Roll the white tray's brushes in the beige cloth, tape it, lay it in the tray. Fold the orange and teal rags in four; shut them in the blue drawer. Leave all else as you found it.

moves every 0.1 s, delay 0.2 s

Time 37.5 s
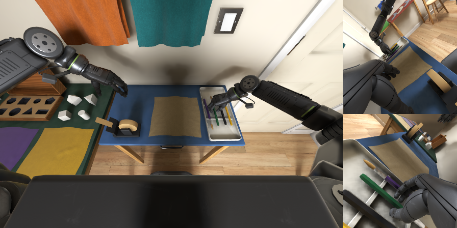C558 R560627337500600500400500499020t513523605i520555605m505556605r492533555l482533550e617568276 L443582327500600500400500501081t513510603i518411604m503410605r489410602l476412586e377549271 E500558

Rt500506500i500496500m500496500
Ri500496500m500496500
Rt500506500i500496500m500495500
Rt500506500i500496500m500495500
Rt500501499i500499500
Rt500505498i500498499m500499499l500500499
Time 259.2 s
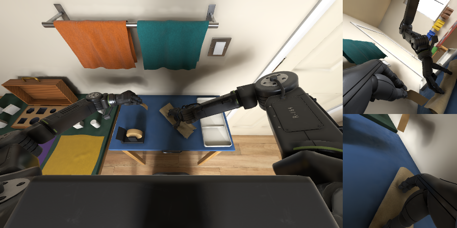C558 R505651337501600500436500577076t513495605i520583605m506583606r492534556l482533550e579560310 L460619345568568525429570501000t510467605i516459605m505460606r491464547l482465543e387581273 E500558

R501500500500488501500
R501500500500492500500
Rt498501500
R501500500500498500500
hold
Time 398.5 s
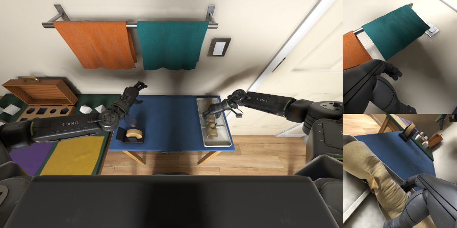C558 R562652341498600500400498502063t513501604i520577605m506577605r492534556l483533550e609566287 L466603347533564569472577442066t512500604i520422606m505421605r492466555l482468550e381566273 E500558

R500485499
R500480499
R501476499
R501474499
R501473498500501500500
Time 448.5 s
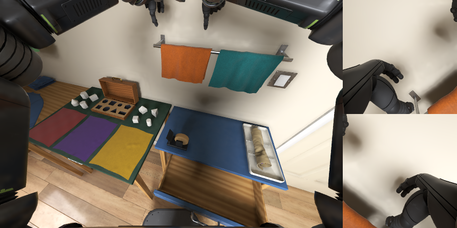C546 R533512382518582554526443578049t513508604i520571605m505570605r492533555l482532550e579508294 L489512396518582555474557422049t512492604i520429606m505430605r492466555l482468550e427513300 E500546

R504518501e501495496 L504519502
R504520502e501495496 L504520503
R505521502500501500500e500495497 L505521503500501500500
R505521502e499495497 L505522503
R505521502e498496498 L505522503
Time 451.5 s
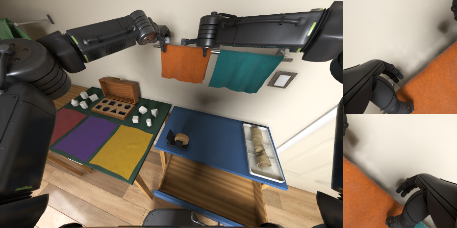C546 R539539390519582554526443577049t513508604i520571605m505570605r492533555l482532550e581511295 L495539405518582554474557422049t512492604i520429606m505430605r492466555l482468550e431525306 E500546

hold
hold
hold
Rt500503500i500497500m500497500 Lt500497500i500502500m500503500
Rt500506500i500495500m500495500 Lt500494500i500505500m500505500
Rm500495500 Lm500505500
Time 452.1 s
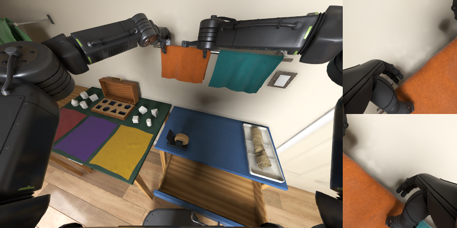C546 R540540390519582554526442577049t513509604i520570605m505570605r492533555l482532550e581511295 L495540406518582554474557422049t512491604i520430606m505430605r492466555l482468550e432526307 E500546

Rt500505500i500495500m500495500 Lt500495500i500505500m500505500
Rt500504500i500495500m500495500 Lt500496500i500505500m500505500
Rt500504500i500495500m500495500 Lt500496500i500506500m500505500
Rt500504500i500494500m500495500 Li500506500m500505500
Rt500504500i500494500m500495500 Lt500496500i500506500m500505500
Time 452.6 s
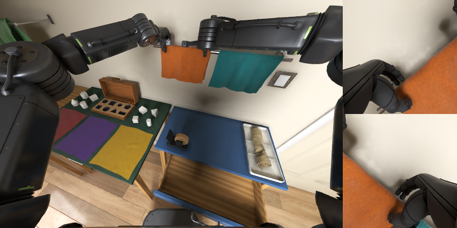C546 R540540390519582554526443577033t513516604i520562605m505562605r492533555l482532550e581511295 L495540406518582554474557422033t513484604i520438606m505438605r492466555l482468550e432526307 E500546

Rt500504500i500494500m500495500 Li500506500m500505500
Rt500504500i500494500m500495500 Lt500496500i500506500m500505500
Rt500504500i500494500m500495500 Lt500496500i500506500m500505500
Rt500504500i500494500m500495500 Lt500496500i500506500m500506500
Rt500504500i500494500m500495500 Lt500496500i500506500m500506500
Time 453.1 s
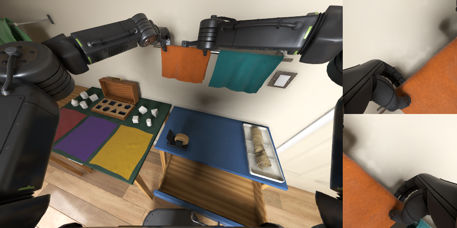C546 R540540390519582554526442577020t513522604i520553606m505554605r492533555l482532550e581511295 L495540406518582554474557422020t513479604i520447606m505446606r492466555l482468550e432526307 E500546

Rt500504500i499492499m500494499 Lt500495500i500508499m500506499
Rt500505500i499491499m500493499 Li499509499m500507499
Rt500506500i499496499m500493499 Lt500493500i499504499m500506499
Rt500507500m500498499 Lt500493499i498507498m500505498
Rt500507498i498491497m499494497 Lt501487497i498511497m499509496r500500498l500499499
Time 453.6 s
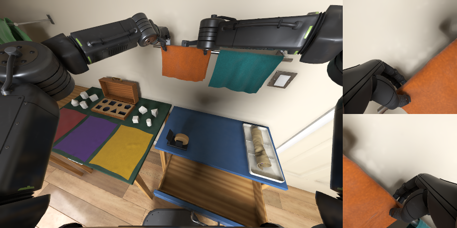C546 R540539390519582555526442577015t513523605i521551607m506552607r492533555l482532550e581511295 L495540406518582554474557422017t513478605i521449607m506448607r492466555l482468550e432526307 E500546

Rt500512496i498488497m499491496r500501498l500501499 Lt501483495i498514496m499511495l500500498
Rt501516495i498485496m499489496r500500497l500500498 Lr500500497
Ll501500498
Rr500500498l501500498 Lr500500498l501500498
Rr500500498l501500498 Lr500500498
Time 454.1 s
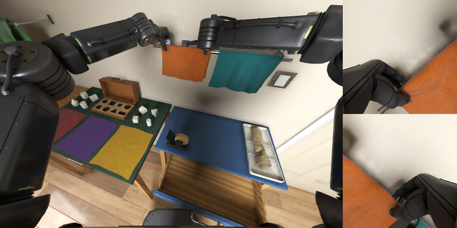C546 R540539390519582555526442577014t513524605i522551607m506551607r492534553l482533549e581511295 L495539406519582554474557422016t513477605i522450607m505448607r492466553l482467548e432526307 E500546

Rr500500498 Lr499500498l500500498
Rr500500498l500500498 Lr499500498l500500498
Rr500500498l500500498 Lr500500498
Rr500500498 Lr500499498l500499498
Rr500500498l500501498
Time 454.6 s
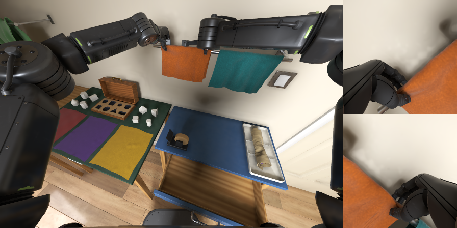C546 R540539390519582555527442577014t513524605i523550607m506551607r492534550l482533546e581511295 L495539406519582554474557422016t513477605i522450607m505448607r492467550l482467545e432526307 E500546

Rr500501498
Lr500499499l500499499
Rl500501499
Rr500501499
Lr500499499
Rl500501499
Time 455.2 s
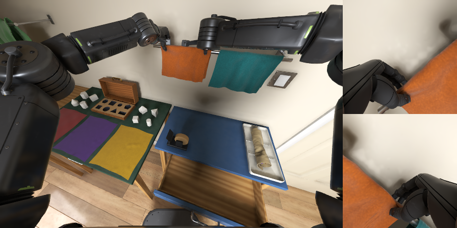C546 R540539390519582555527442577014t513524605i523550607m506551607r492534548l482534543e581511295 L495539406519582554474557422016t513477605i522450607m505448607r492465548l482465543e432526307 E500546

Rr499501499
hold
hold
hold
hold
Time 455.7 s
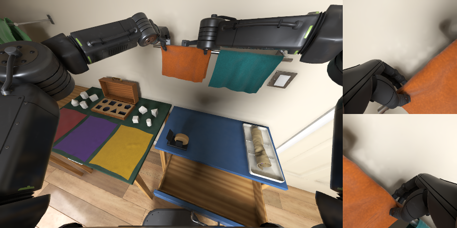C546 R540539390519582555527442577014t513524605i523550607m506551607r491536547l482535542e581511295 L495539406519582554474557422016t513478605i522450607m505449607r492464547l482465543e432526307 E500546

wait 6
L500501497
R499501498
R498500497e496498500 L499500497
L499499496
R498499497
R498499496 L499498495
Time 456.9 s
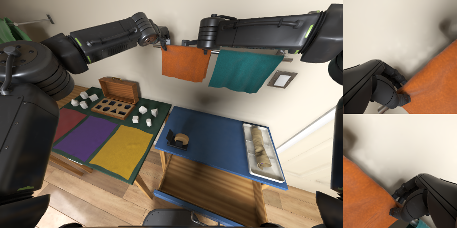C546 R540539390519582554527442577014t513524605i523550607m506551607r491536547l482535542e580510294 L495539406518582554474557422016t513477605i522449607m506448607r492464547l482465543e431525306 E500546

R498498496500500500500
R498498495 L499498495
R498498495 L499497495
R498498496i496488496
R499499497t501511497i496490497m499493497r500500501l500500501 L499497495
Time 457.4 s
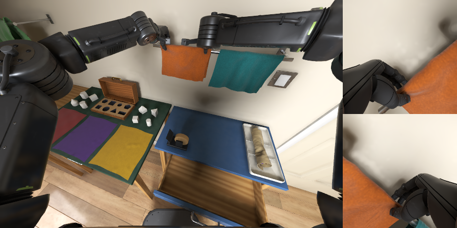C546 R539538389519582555527442577011t512525605i522549607m506550606r491536547l482535542e580509293 L495539405518582554474557422015t512477605i522449607m506448607r492464547l482465543e431525306 E500546

R500501498r500500502l501499502 L499498496
R500502500 L499502499
Rt501507498i498493498m500495498
R500501500t501509497i498492497m500494498 L499503499
Rt501510497r500500499l500500499
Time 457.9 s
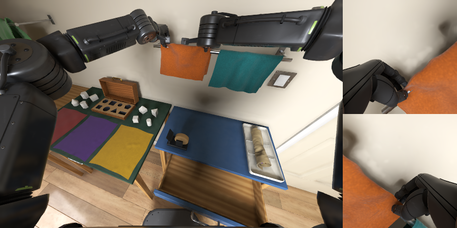C546 R539537389519582555527442577002t513531604i520545606m505547605r491536549l482534544e580509295 L495537405519582555474558423003t513469603i522454606m505453605r492464547l482465543e431525307 E500546

R499501499i498492497l500501499 L499502499m500507497
Rm500494497
Rt501511496r500501499
R499500499i499491497
L499501498i497509497
